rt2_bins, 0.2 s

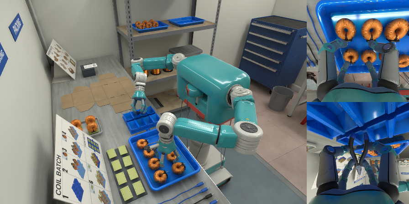R 474 -84 893, 39 59 -70, -28 80 52, 42, tips 0 -33 122, 38 0 123, 0 22 121, -19 0 121. L 500 287 888, 0 1 -100, 63 -78 0, 68, tips 0 41 123, 40 0 123, 0 -41 123, -41 0 123. Base. Camera 795 757 1604, -37 -73 -58, -88 47 -2

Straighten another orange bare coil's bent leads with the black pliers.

0 128 128 128 128 128 128 201 128 127 129 127 128 128 128 127 128 128 128 128 103 113 128 128 127 125 117 128 128 128 128 128 128 128 128 128 128 128 128 128 128 128
